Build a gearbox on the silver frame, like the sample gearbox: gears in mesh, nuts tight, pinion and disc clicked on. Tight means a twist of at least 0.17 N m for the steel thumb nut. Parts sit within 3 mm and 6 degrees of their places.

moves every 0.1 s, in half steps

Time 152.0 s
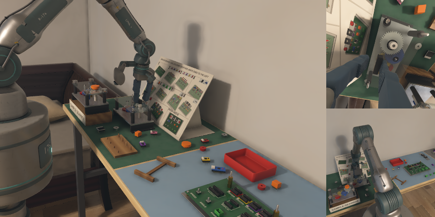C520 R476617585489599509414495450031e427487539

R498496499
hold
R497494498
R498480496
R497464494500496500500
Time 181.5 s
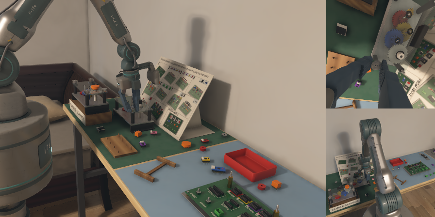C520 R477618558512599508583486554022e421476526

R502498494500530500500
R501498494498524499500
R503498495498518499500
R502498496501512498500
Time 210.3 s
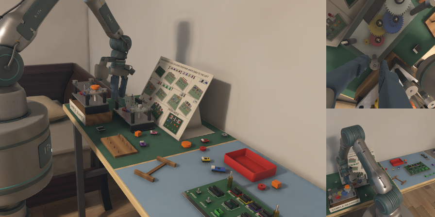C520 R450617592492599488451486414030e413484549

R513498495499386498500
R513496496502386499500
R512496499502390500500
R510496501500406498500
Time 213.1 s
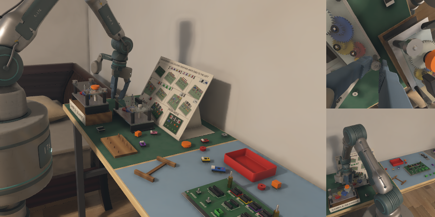C520 R449618596486599504405486527022e414483546

R506498510502610499500
R508498509500610500500
R510498507500610500500
R511498505500606500500
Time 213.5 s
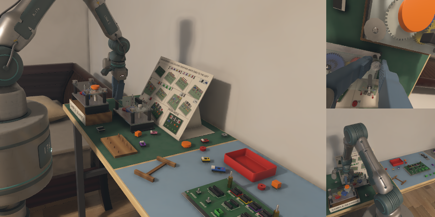C520 R451618598494599513463486592022e413481545

R510498502503590499500
R508498500502568498500
R504498500502538500500
hold
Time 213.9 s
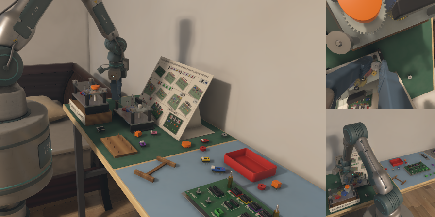C520 R453618598501599514513486598022e411480544

hold
hold
R500496502500494498515
R498496502500484498508
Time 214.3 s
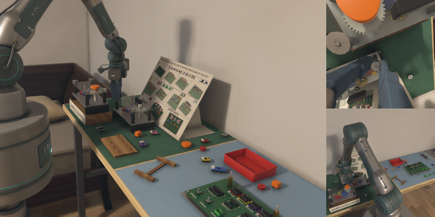C520 R453618598501599514512486598022e411480544

R495496505502460500500
R490496503502436500500
R486496496502410500500
R485496492500394500500
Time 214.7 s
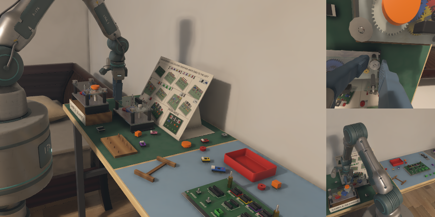C520 R451617599494599514461485591030e412480544

R487496489500386500500
R486498488500384500500
R489498485500386500500
R493498483500386500500
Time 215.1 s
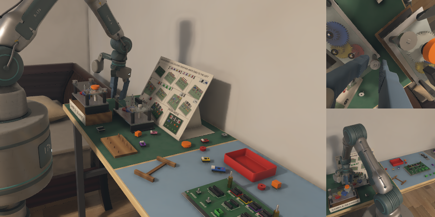C520 R449617597487599506410486541030e414482546

R494496483500386500500
R499496484500386500500
R502498484500386500500
R506500483500386500500
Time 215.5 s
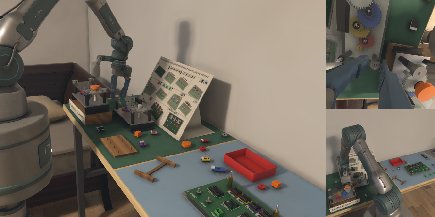C520 R449617593487599493414486451030e414484548

R509498484500386500500
R511496488501386498500
R512496492501386499500
R512496493499386498500
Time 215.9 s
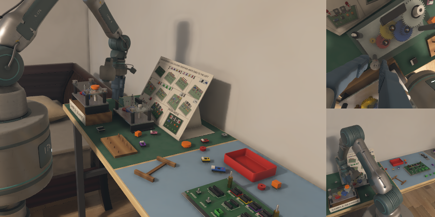C520 R452617592496599487480486403030e412484549

R513498496499386498500
R512498501500388498500
R510498503500406498500
R505496504501430498500
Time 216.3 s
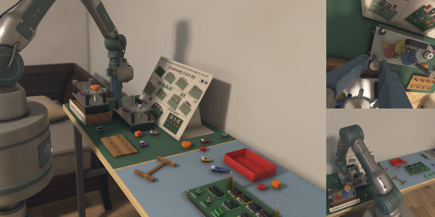C520 R454617592507599488551486415030e410483550

R504496502501462498500
hold
R500498497500498500500
hold
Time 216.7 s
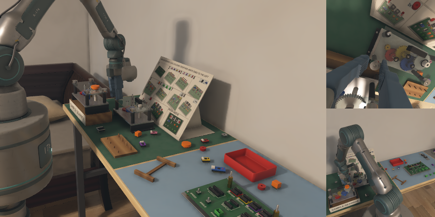C520 R455617592509599489560486422030e410482549

hold
R496498499500502500486
R494498501500504500500
R493498500500516500500
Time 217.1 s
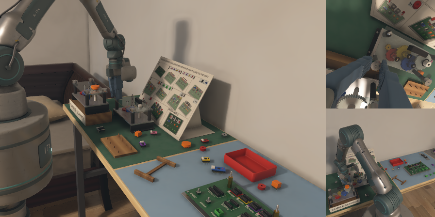C520 R454617593508599488558486420022e409482550

R494496495500534500500
R492496494500558500500
R490496494500576500493
R486496496500592500504
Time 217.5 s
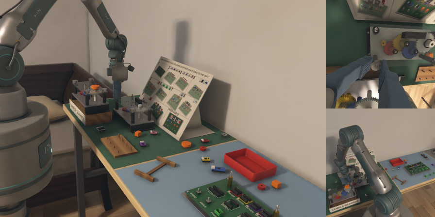C520 R453618592503599486525486404022e410483550

R486496498500604500500
R486496501500610500500
R486496504500610500500
R487496506500610500500
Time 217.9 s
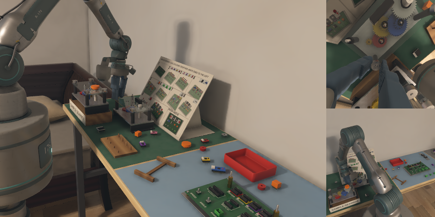C520 R451618592491599488441486420022e413484550

R488496507500610500500
R490496509500608500500
R492496511502608501500
R495496511502610501500
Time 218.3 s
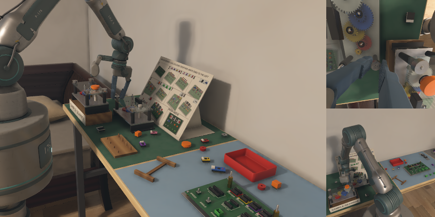C520 R449618595486599499402486487022e414484548

R497496512500610500500
R500496512500610500500
R502496512500610500500
R506496510501610502500
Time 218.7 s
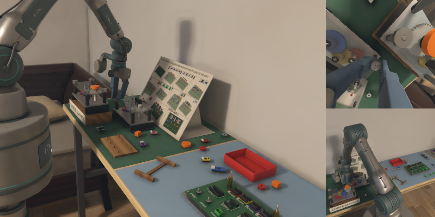C520 R450618597489599509424486563022e414482546

R508496509501610502500
R510496507500610500500
R509496504501606498500
R508496501501590498500
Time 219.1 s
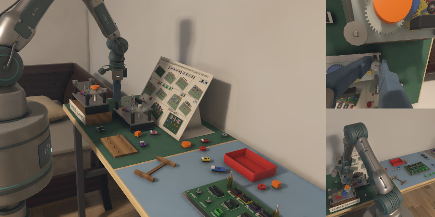C520 R452618598498599515491485598022e412480544

R506496499500568498500
R504496500500538500500
hold
hold
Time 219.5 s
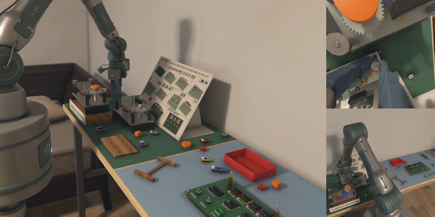C520 R453618598501599514515486598022e411480544

hold
R498496500502492498515
R498496502502482498508
R495496505500460500500
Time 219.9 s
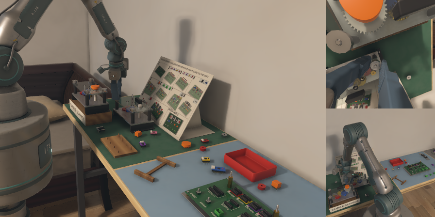C520 R453617599501599515506485599030e411480544

R490496501500436500500
R488496496500410500500
R485496492500394500500
R484498491502386501500
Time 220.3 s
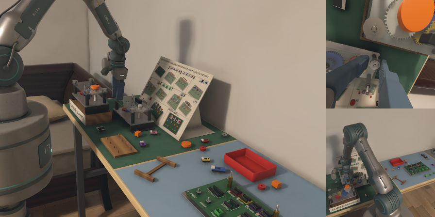C520 R450617599493599512452486587030e413481545

R486498488502386501500
R490498484500386500500
R493496483500386500500
R494498483500384500500
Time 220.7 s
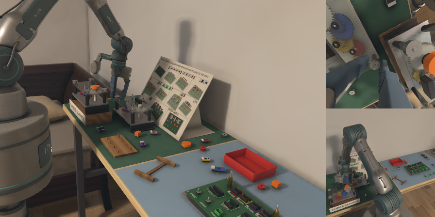C520 R448617596485599502402485511030e414483546

R498498484500384500500
R502498484500386498500
R506498483500386498500
R509496484500386500500
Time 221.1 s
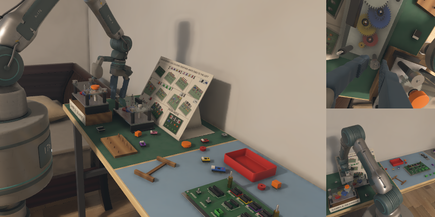C520 R449617593489599491426486434030e413484549

R511496488500386500500
R512498492501386499500
R512498493501386497500
R513496496499386498500
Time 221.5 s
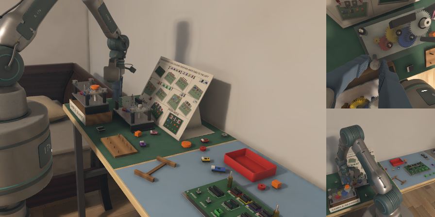C520 R452617591500599486500486401030e412483550

R514496501500390498500
R510498503500406498500
R505498504501430498500
R502496501501462498500
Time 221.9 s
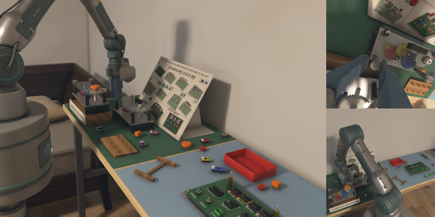C520 R454617592508599489558486420030e410482550

hold
R500496497500498500500
R498498499
R498498499
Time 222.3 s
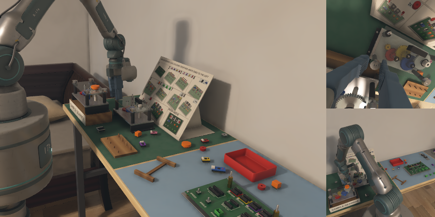C520 R455617592508599489560486421030e409482549

R498498499500502500486
R497498500
R497500500500504500500
R496500499500516500500
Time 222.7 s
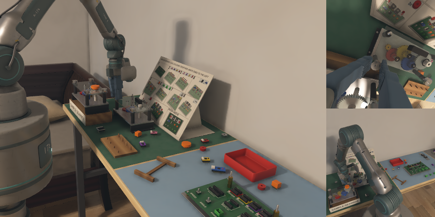C520 R454617593508599488558486420022e410482550

R495498496500534500500
R493498495500558500500
R490498497500578500493
R488498497500596500504
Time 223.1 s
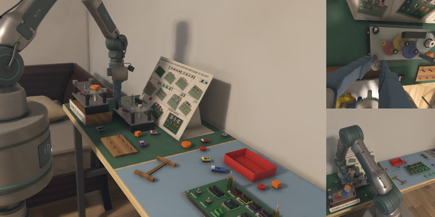C520 R453618592502599486516486402022e411484550

R486498498500606500500
R486498501500612500500
R486498504500612500500
R488498507500612500500
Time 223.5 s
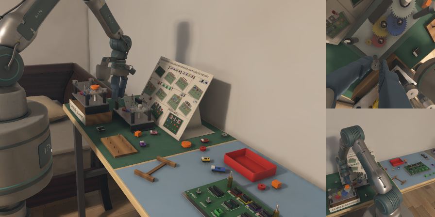C520 R451618592492599488448486416022e413484550

R489498509500612500500
R491498511500612500500
R494498513500612500500
R496498514502612501500
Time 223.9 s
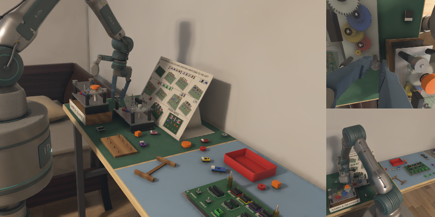C520 R449618595486599499401486492022e414484548

R500498512502608500500
R500498510500592500500
R502498508500570500500
R500498504500538500500
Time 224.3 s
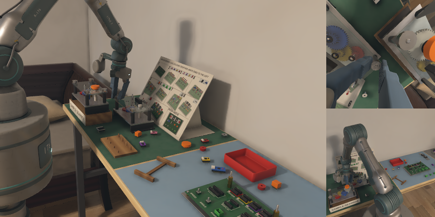C520 R449618597487599507415486550022e414482546

R499498503
R498498501502502499500
hold
hold
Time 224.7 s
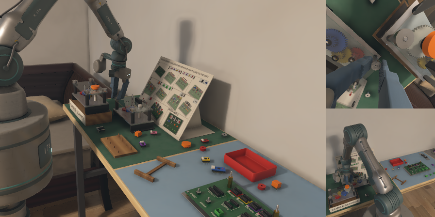C520 R450618597488599508416486553022e414482546

R499498503501512502492
R500498504501528502500
R502498503502536499500
R502498503502536499500
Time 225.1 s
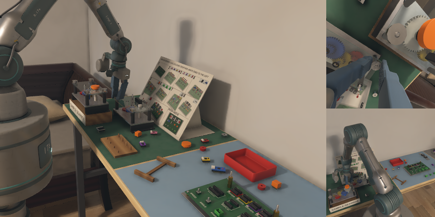C520 R450618597489599510429485568022e414482545

R503498503501536499500
R501498504500536500500
R502498504500536500500
R503498502501536498500
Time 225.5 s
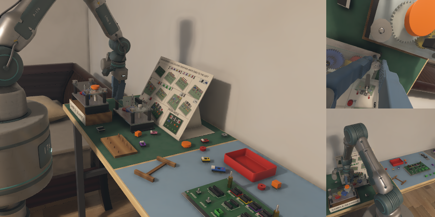C520 R451618598492599512449485585022e413481545

R503498502501532498500
R502498501500524500500
R502498501500516500500
R502498501502512501500
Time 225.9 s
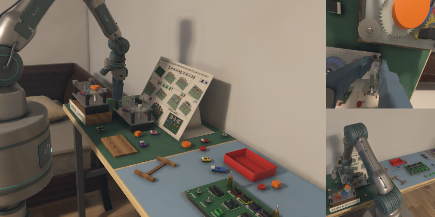C520 R451618598494599513463486592022e413481545

hold
R500498500
R500498500501500498500
hold
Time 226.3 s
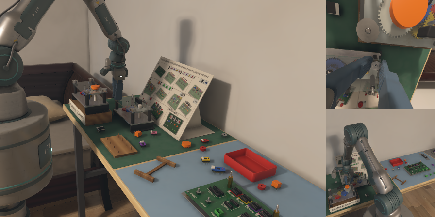C520 R451618598494599514465485592022e413481544

hold
R500498500501512498500
R502498501501522498500
R502498501500522500500
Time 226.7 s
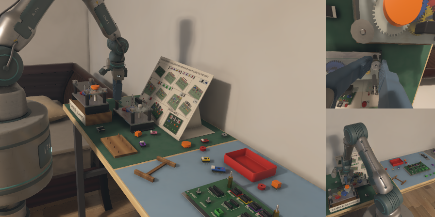C520 R451618598496599514474486595022e412480544

R502498501502518501500
R500498500
hold
hold
R498498500500502500514
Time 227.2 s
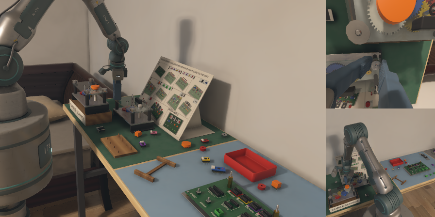C520 R452618598496599515479485597022e412480544

R498498500500502500508
hold
hold
R498498498
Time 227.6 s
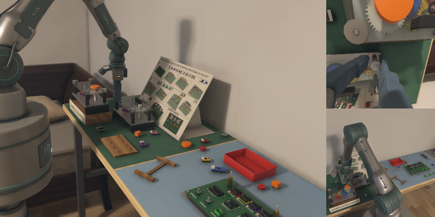C520 R452618599496599514480485597030e412480544

hold
R498496500
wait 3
R498480498
R501464504500502498500
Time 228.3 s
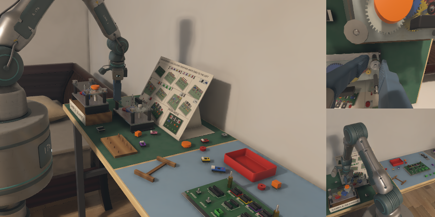C520 R452617599496599514480485597030e412480544

R516456530498514498500
R534466562498530500500
R549492592496542501500
R557518606496548500500
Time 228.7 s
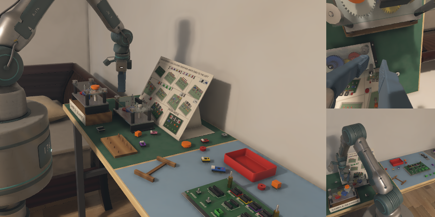C520 R458610611499599513499487599030e412483548

R560532613496552500500
R560532612498552498500
R557530608500550498500
R552526598499546498500
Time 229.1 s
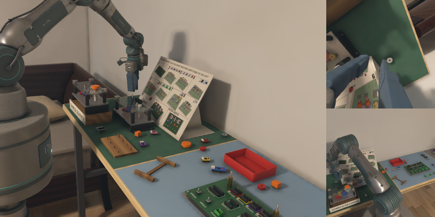C520 R470617632503600509531491595030e419503564

R540520573500534500500
R524512546502520499500
R510502519
R500498504502502499500
